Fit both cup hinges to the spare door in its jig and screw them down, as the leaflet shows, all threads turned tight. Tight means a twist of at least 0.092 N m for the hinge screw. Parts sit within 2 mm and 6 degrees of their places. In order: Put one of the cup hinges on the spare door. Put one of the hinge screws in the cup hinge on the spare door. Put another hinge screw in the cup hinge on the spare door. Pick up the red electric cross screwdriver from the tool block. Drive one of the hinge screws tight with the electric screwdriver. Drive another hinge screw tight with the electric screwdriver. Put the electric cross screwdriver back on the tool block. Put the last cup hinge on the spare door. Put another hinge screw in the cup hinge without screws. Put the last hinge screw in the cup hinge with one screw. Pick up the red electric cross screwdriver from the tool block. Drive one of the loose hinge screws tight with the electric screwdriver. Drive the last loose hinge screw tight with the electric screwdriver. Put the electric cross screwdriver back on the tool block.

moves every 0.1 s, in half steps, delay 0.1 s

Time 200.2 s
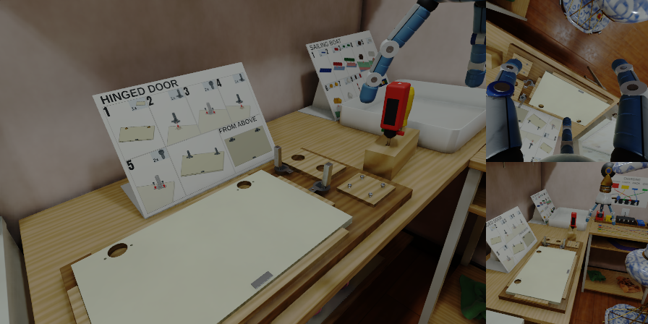C528 R556530328500600499424500435142t500418647i571541647m429541647e605450266

hold
B502501500
B509505500
B518509500
B527514500
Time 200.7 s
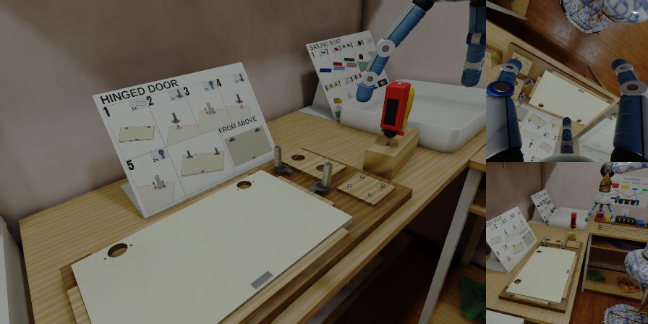C528 R554530329500600500424500435142t500418647i571541647m429541647e603450267

B533517500
B539520500
B543522501
B546524501
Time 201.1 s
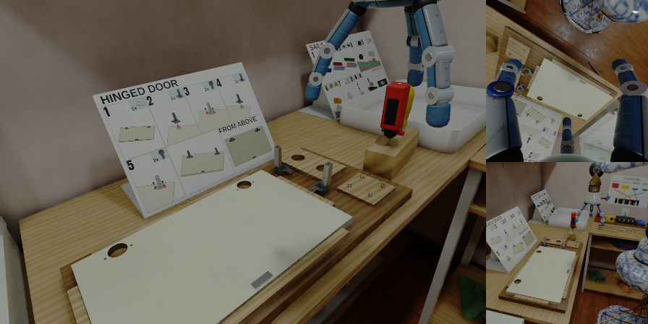C528 R536530337500600499424500435142t500418647i571541647m429541647e585450274

B545524500
B543523500
B540521500
B534517500
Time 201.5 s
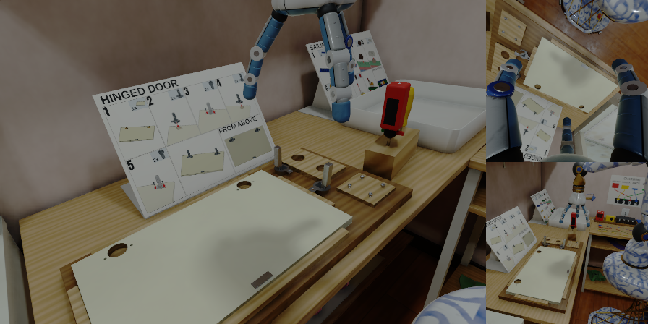C528 R519530343500600499424500435142t500418647i571541647m429541647e570450280

B527514500
B518509500
B509505500
hold
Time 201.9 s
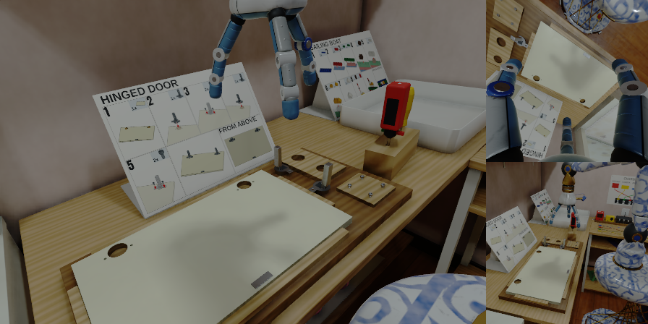C528 R508530348501600499424500435142t500418647i571541647m429541647e558450285

hold
hold
hold
hold
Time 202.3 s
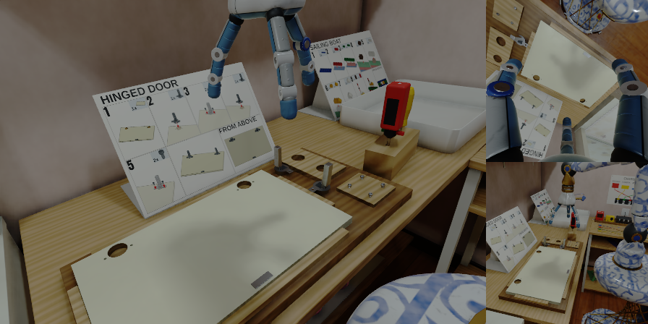C528 R508530348500600499424500435142t500418647i571541647m429541647e558450285

R503504504500508500500t500502500i499499500m501499500
R505508507500516500500t500507500i494497500m506497500
R510512511500526500500t500512500i490494500m510494500
R514514513500532500500t500511500i490495500m510495500
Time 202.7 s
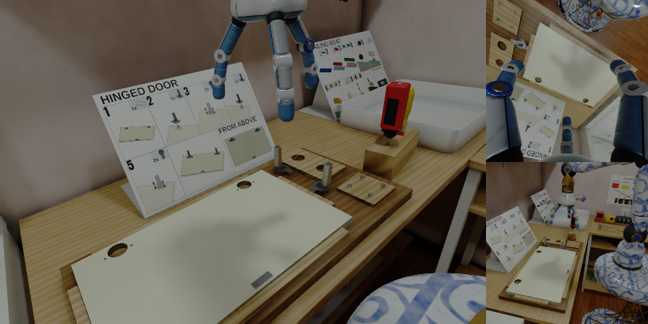C528 R509531349500600499419500441138t500423647i567539647m433539647e557450286

R515516516498536499500t500509500i491495500m509495500
R515518516498536499500t500506500i491495500m509495500
R515518516500538500500t500505500i491494500m509494500
R515518516500538500500t500505500i491495500m509495500
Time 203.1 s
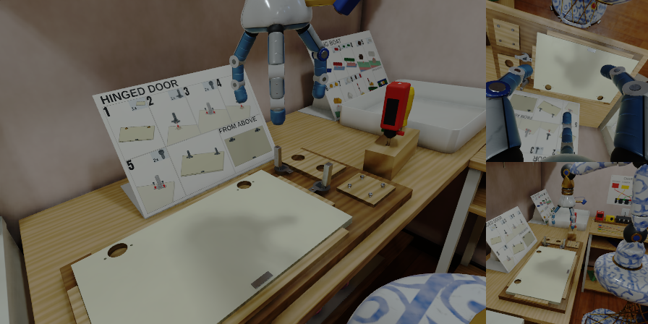C528 R512535352501600498407500463112t500435647i555532647m445532647e556450288

R515518514500538500500t500506500i491495500m509495500
R515518516500538500500t500507500i491495500m509495500
R515516516500538500500t500508500i491494500m509494500
R515516516500538500500t500508500i490494500m510494500
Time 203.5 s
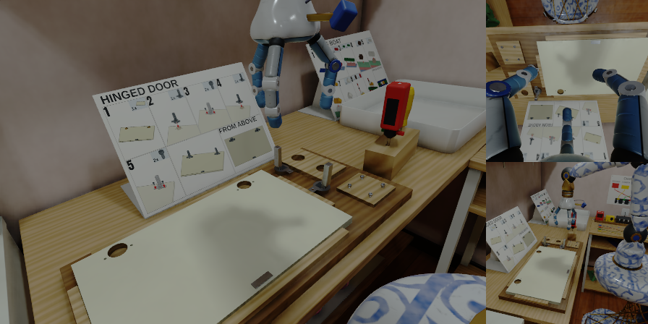C528 R515538355500600498400500491090t500442647i544526647m456526647e556451290

R515518516500538500500t500508500i490494500m510494500
R515518516499538502500t500508500i489494500m511494500
R515518516499538502500t500509500i489494500m511494500
R515518516500538500500t500512499i489494499m511494499
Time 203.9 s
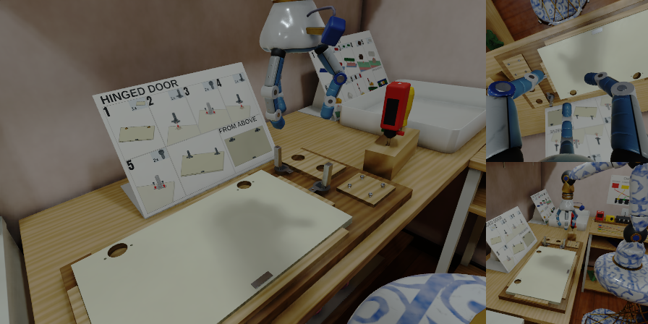C528 R518543359499600497402499522062t500454647i531518647m469518647e554451293

R515518516500538500500t500512499i495497499m505497499
R515518516500538500500t500512500i495497500m505497500
R515518516500538500500t500512500i497498500m503498500
R516518517499538502500t500502500i495497499m505497499
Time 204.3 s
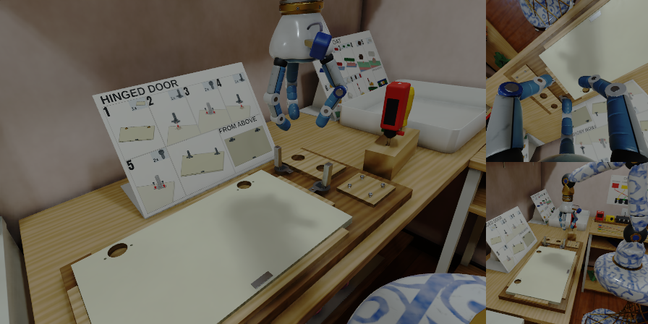C528 R521546362498600498412500548041t500469647i524514647m476514647e553452296

R517518515499538502500t500511496i483490493m517490493
R515516514500538500500t500503500i499500500m501500500
R513516515500538500500t500510497i492495496m508495496
R515518516500538500500t500499502i508505503m492505503
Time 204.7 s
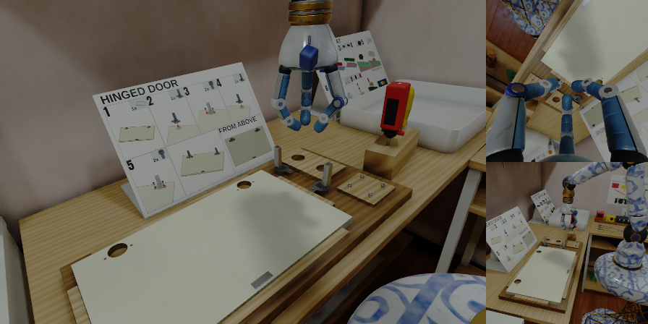C528 R524550365497600497427500568024t500475645i516509644m484509644e553452298

R516518517499538502500
R515518516499538502500t500496502
R515516516500538500500
R515518516500536500500
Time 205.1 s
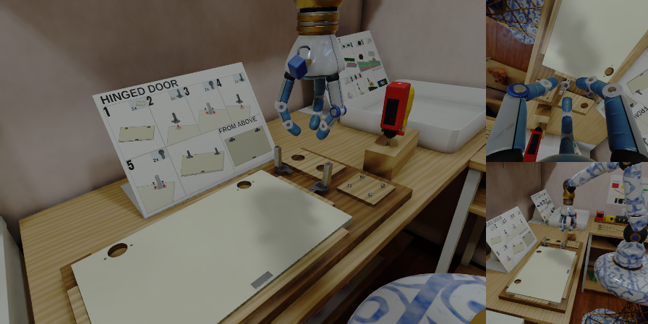C528 R527554369496600497448500586034t500475646i521513646m479513646e552453301

R515518516502538501500
R515518516502538501500
R515516516500538500500
R515518516499538502500
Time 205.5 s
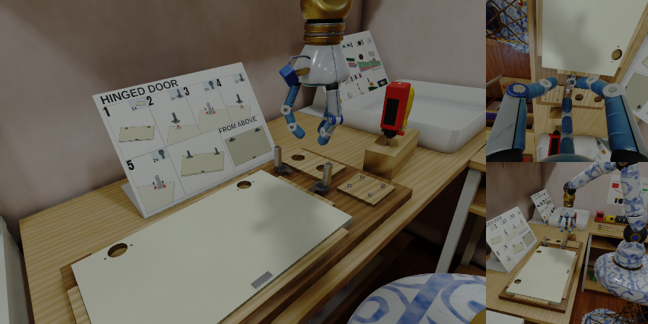C528 R530558373495600499477500597035t500474647i522513646m478513646e550455305

R515518516501538503500
R515518514502538501500
R515516514500538500500
R515516516500538500500
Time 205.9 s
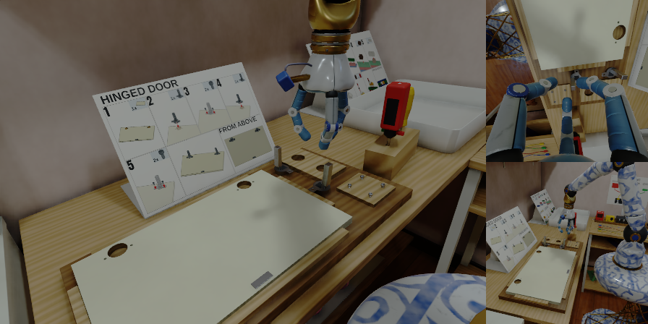C528 R533561375495600500501500600035t500474647i522513646m478513646e549456307

R515518516502538501500
R515518516502538501500
R515518516502538501500
R515518516500538500500
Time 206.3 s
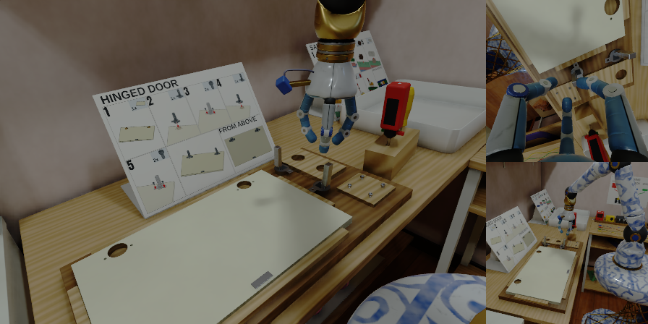C528 R536566379494600502532500595035t500474647i522513646m478513646e547458311

R515518514502538501500
R514518513502538501500
R508518506502538501500
R503516504502536501500
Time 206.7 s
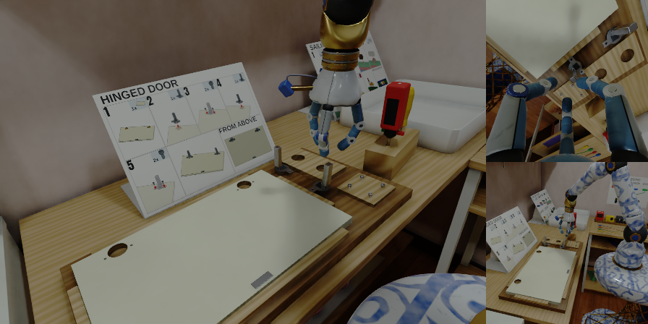C528 R539569382495600504554500584035t500474647i522513646m478513646e546459313

R502518501502536501500
R503520504500532500500
R505522504500524500500
R507522508500516500500
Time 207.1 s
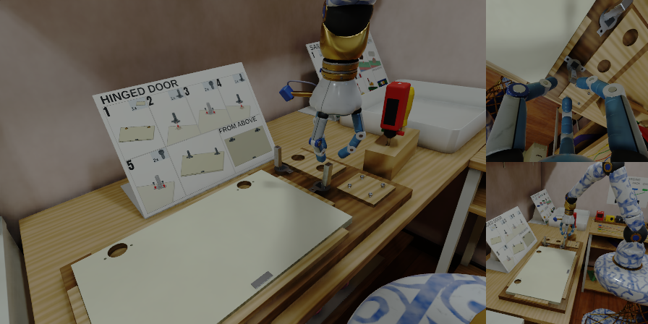C528 R539574383496600505574500567035t500474647i522513646m478513646e543461315

R508520506
R505514504
R504508502
hold
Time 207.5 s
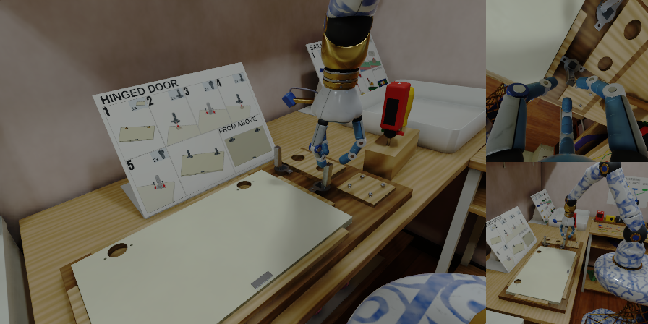C528 R540577384496600505576500565035t500474647i522513646m478513646e542462318

hold
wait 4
R496512503t500501500i499499500m501499500
R493526505499500502500t500505498i495497498m505497498
R492540507t500501500i499499500m501499500
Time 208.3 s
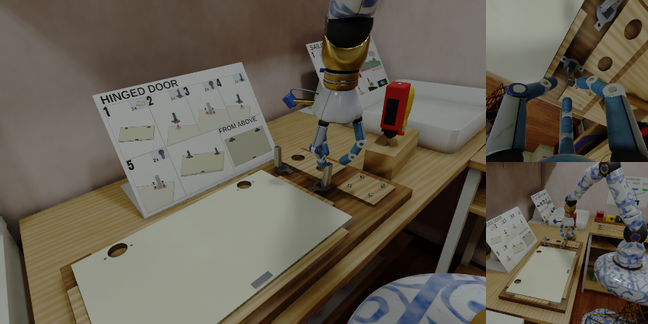C528 R540578384496600506576499565035t500474647i522513646m478513646e542463318

R495546506t500503499i496497499m504497499
R498542504t500499501i501501501m499501501
R497532501t500501500i498499500m502499500
R499522502t500499501i502501501m498501501
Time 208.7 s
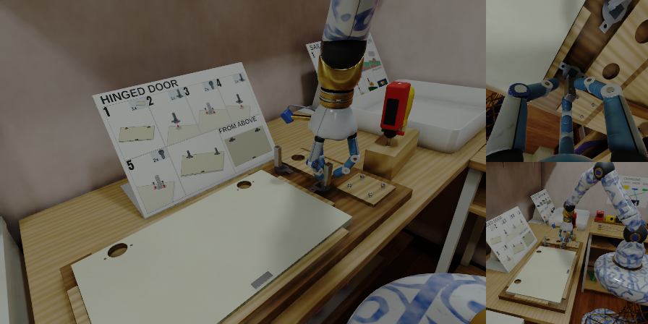C528 R539587385495600505576501565027t500477646i519511646m481511646e540467324

R499512502
R500506500
hold
hold
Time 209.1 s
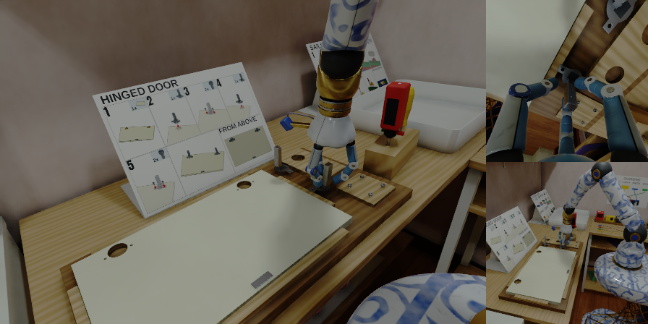C528 R539590385495600505576500565030t500476647i520511646m480511646e540468326

Rt500503500i498499500m502499500
Rt500505500i496498500m504498500
Rt500505500
Rt500505500i496498500m504498500
Rt500505500i496498500m504498500
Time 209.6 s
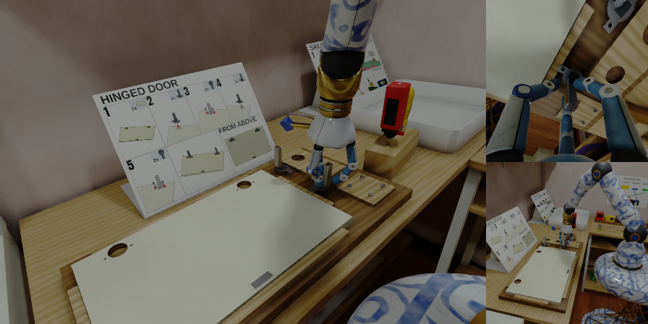C528 R539590385495600505576500565024t500481647i517510646m483510646e540468326

Rt500505500i496498500m504498500
Rt500505500i496497500m504498500
Rt500505500i496497500m504497500
Rt500505500i500500499m500499500
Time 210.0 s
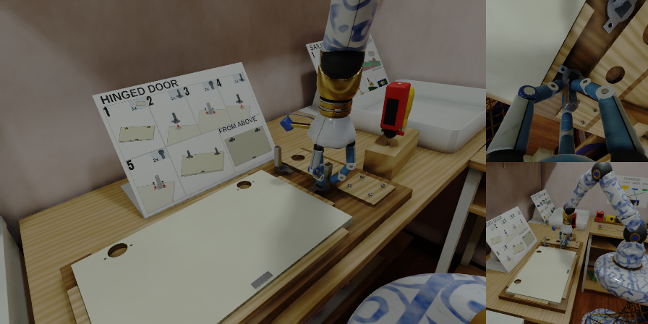C528 R539590385495600505576500565014t500486647i514508647m486508647e540468326

Rt500505500i500501500m500500499
Rt500505500
Rt500501499i498499499m503499499
Rt500503498i494496497m507496497
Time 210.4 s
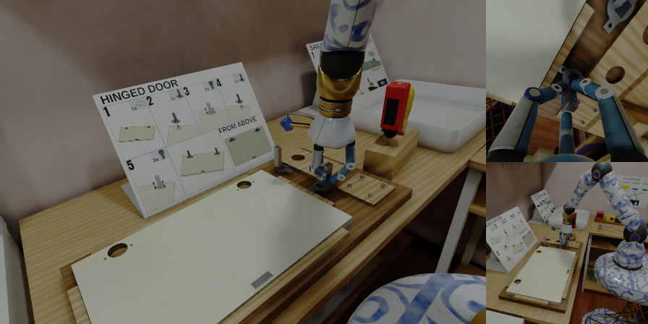C528 R539590385495600505576500565010t500493647i514508647m486508646e540468326

Rt500505496i489494494m512494495
Rt500508496i488494494m512494494
Rt500507496
hold
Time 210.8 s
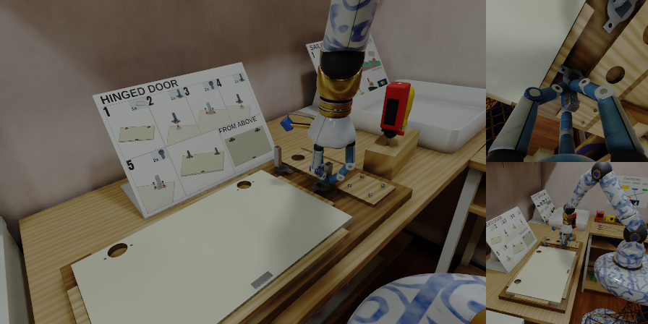C528 R539590385495600505576500565006t500493646i513507646m488506646e540468326

hold
R500476500
R494454499i489496495
R477448493500494500500
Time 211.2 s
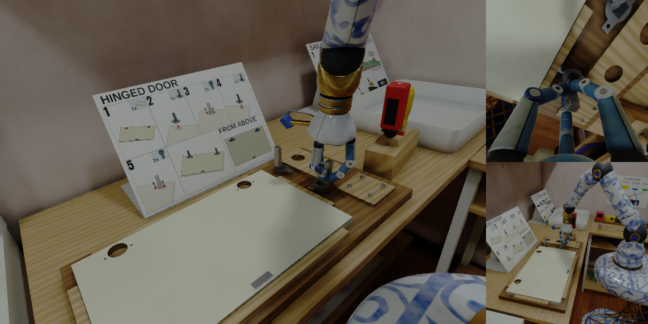C528 R539587385495600505576500565006t500494645i513506646m488506646e540468325

R458458486498486499500
R450474485498476499500
R451490486500466500500
R455498487500462500500
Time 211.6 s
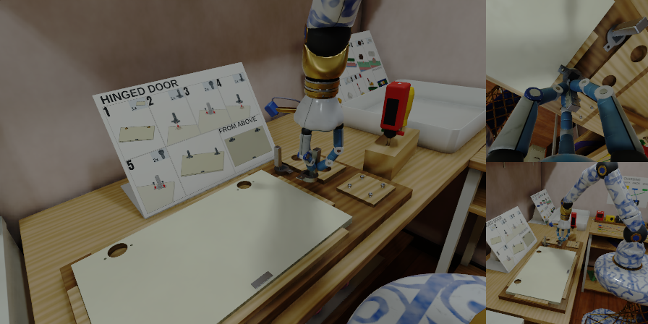C528 R529580382495600504564500577006t500494645i513507646m488506646e539464318

R455500487498460499500
R455500487498460499500i488496494
R456500486500460500500
R456498486500460500500
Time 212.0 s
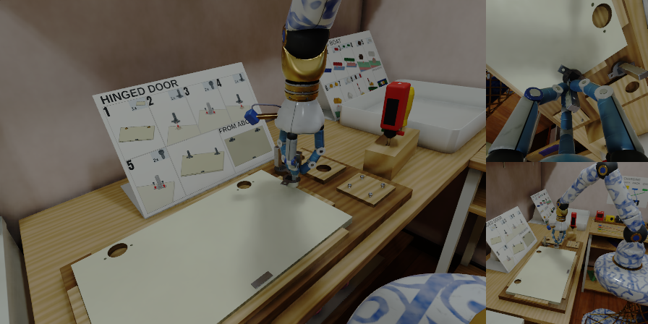C528 R521580380494600502543500590006t500494645i512507646m488506646e538464318

R456498486500460500500
R455500487500462500500
R455500487500462500500
R456498486500460500500
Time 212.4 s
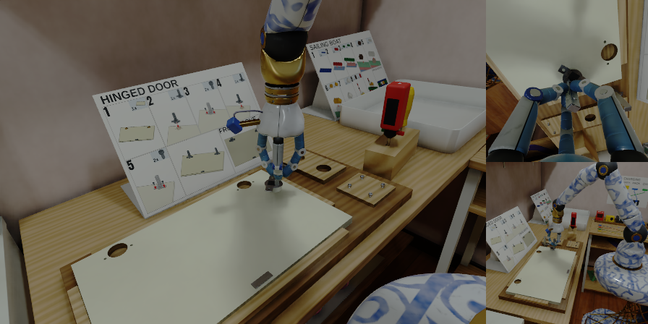C528 R512580376494600501516500599006t500494645i512507646m488506646e536464317

R456498486501460498500
R455498487501460498500
R453500487500460500500
R456500486500460500500
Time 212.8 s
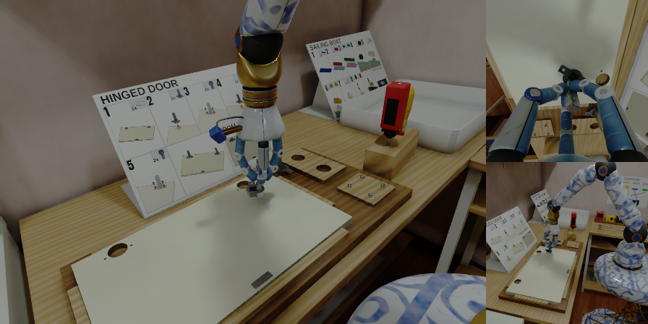C528 R502580373495600500487500599006t500494645i512507646m488506646e534465317

R456500486500462500500
R456498486500462500500
R453498487500460500500
R455498487501460498500
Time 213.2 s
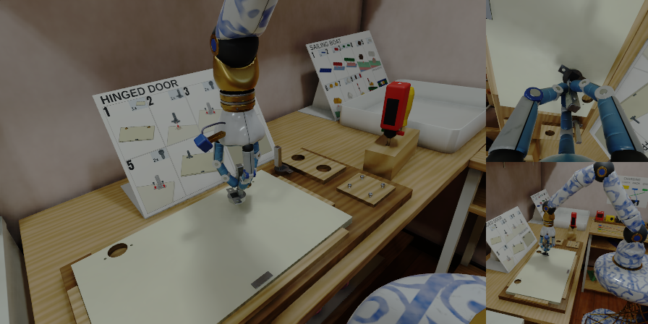C528 R493580370496600498459500591006t500494645i512507646m488506646e531466317

R455500487501460498500
R456500486500460500500t500505498i488496494m512496494
R456498486500460500500
R456498486502462501500
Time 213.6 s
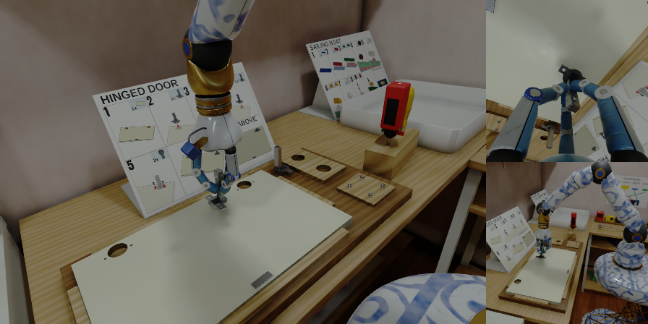C528 R484580367497600498435500576006t500494646i512507646m488506646e528468318

R456500486502462501500
R456500486500460500500
R455498487500460500500
R455500487500460500500
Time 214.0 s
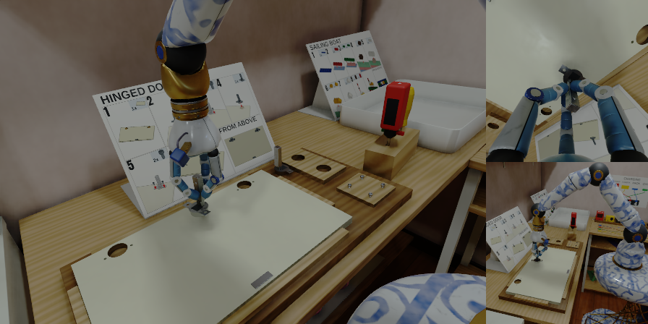C528 R475579364498600497416500554006t500494646i512507646m488506646e525470319

R456500486502460501500
R456500486502460501500
R454498485502462501500
R455498487502462501500
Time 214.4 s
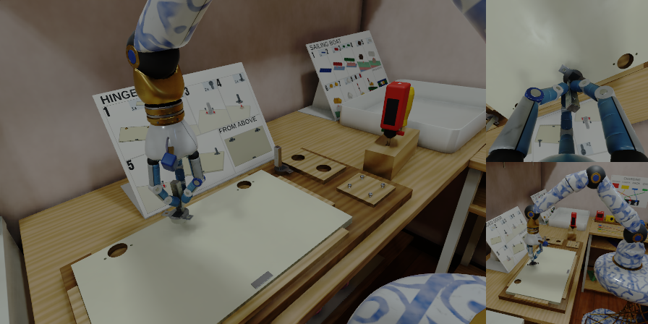C528 R466580361498600498404499528006t500494646i512507646m488506646e522473320

R456500486500460500500
R456500486500460500500
R454500485502460501500
R456498486502460501500
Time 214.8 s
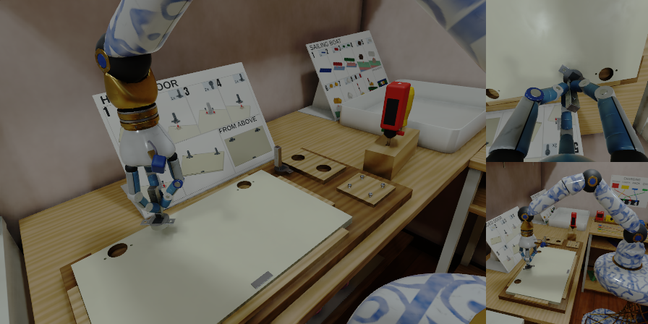C528 R455580357499600498400499496006t500494646i512507646m488506646e516478321

R456498486502460501500
R455498487502462501500m513497494
R454500485502462501500
R456500486502460501500
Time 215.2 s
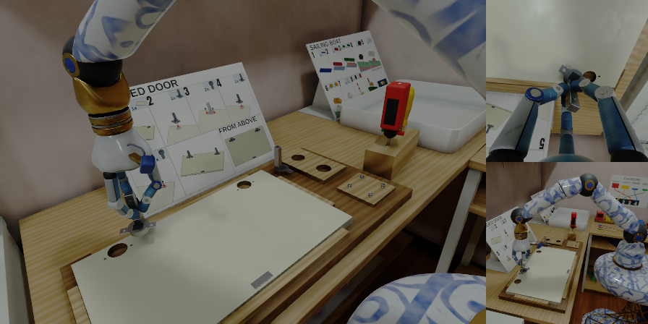C528 R447579355499600498404499471006t500494646i512508646m488506646e513481321

R458500486502460501500
R463498489500464500500
R469498490500468500500
R481504493502474501500
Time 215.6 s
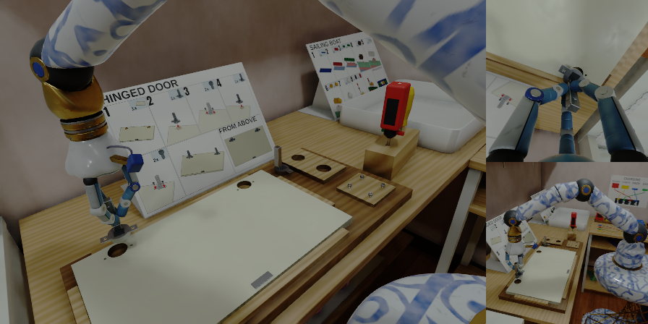C528 R439579352500600498416499446006t500494646i512508646m488506646e509486322

R489508495501484503500
R491508496499492502500
R490508497
R492504498
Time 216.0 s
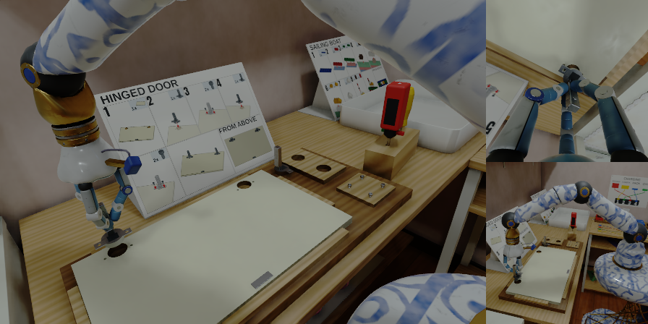C528 R436581351499600499422499437006t500494646i512508646m488506646e507489322

hold
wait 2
Rt499504497i487495493m512497494
hold
hold
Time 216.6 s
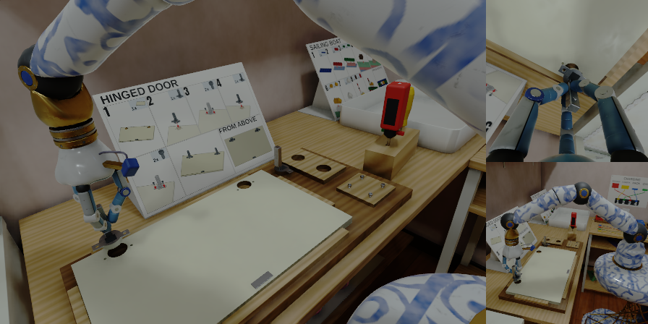C528 R435581351499600499422498437006t500494645i512507646m488506646e506490322

R500502500t499504498
R502506501500498500500t499504498
R504510502500496500500t499504498
R505510503t499504498
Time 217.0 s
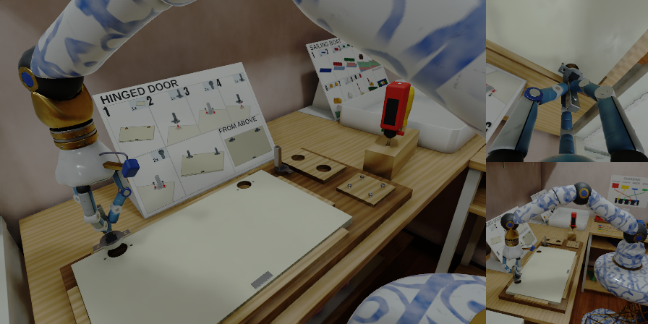C528 R435582351499600499422499437006t500494645i512507646m488506646e506490322

R504510502497496501500t499504498
R504510502t499504498
R502510501t499504498
R501510498t499504498
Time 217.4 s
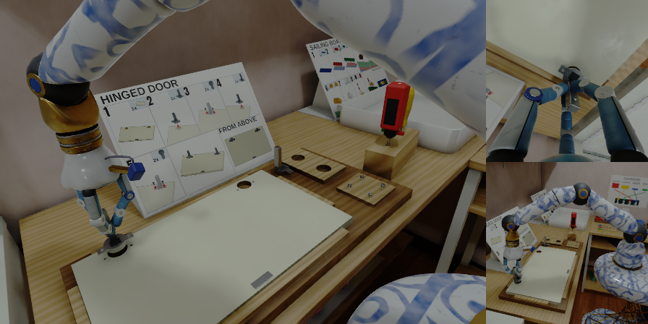C528 R436585351499600497424497435006t500494645i512507646m488506646e506491324

R501512498t499504498
R502512501t499504498
R500510500t499504498
R500512500t499504498
